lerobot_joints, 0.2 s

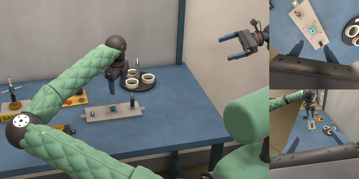R joints 50 38 -4 112 -74 83 -35, 710 -254 1141, 22 93 -28, 95 -15 26, 110. L joints 103 48 -86 104 -82 96 95, 772 220 1009, 9 -3 -100, 61 -79 8, 70. Torso joints 478. Camera -530 570 1863, 80 -26 -54, -32 -95 -1
{"right_j1.pos": 49.8, "right_j2.pos": 37.9, "right_j3.pos": -4.5, "right_j4.pos": 112.1, "right_j5.pos": -74.0, "right_j6.pos": 83.1, "right_j7.pos": -35.1, "right_grip.pos": 100, "left_j1.pos": 103.3, "left_j2.pos": 48.0, "left_j3.pos": -86.1, "left_j4.pos": 104.1, "left_j5.pos": -81.9, "left_j6.pos": 96.4, "left_j7.pos": 94.8, "left_grip.pos": 64, "t1.pos": 478.0}

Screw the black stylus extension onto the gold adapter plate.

{"right_j1.pos": 49.8, "right_j2.pos": 37.9, "right_j3.pos": -4.4, "right_j4.pos": 112.2, "right_j5.pos": -74.0, "right_j6.pos": 83.1, "right_j7.pos": -35.1, "right_grip.pos": 100, "left_j1.pos": 103.6, "left_j2.pos": 42.8, "left_j3.pos": -87.0, "left_j4.pos": 100.9, "left_j5.pos": -79.5, "left_j6.pos": 98.2, "left_j7.pos": 104.9, "left_grip.pos": 64, "t1.pos": 478.1}
